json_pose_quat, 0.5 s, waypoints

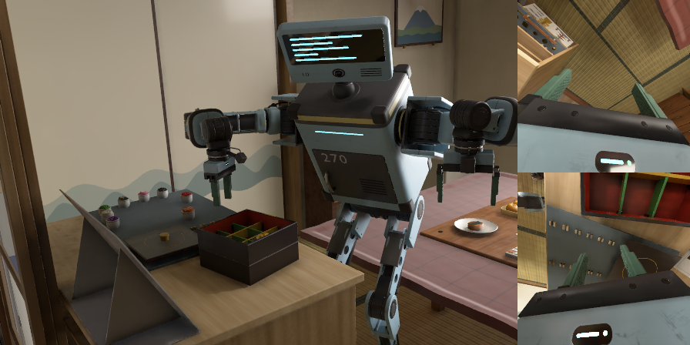R 528 -203 146, 0 0 -100, 98 21 0, 59. L 355 445 188, 0 0 -100, -25 97 0, 110. Base. Camera 1615 773 613, -77 -59 -26, -59 80 -6
{"right": {"position": [0.528, -0.203, 0.146], "rotation": [0.002, -0.627, -0.779, 0.002], "gripper": 0.059}, "left": {"position": [0.355, 0.445, 0.188], "rotation": [0.002, -0.125, 0.992, 0.001], "gripper": 0.110}, "base": [0.000, 0.000, 0.000]}

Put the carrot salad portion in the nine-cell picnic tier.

{"right": {"position": [0.461, -0.377, 0.118], "rotation": [0.003, -0.517, -0.856, 0.005]}, "left": {"position": [0.355, 0.446, 0.188], "rotation": [0.002, -0.125, 0.992, 0.002]}}
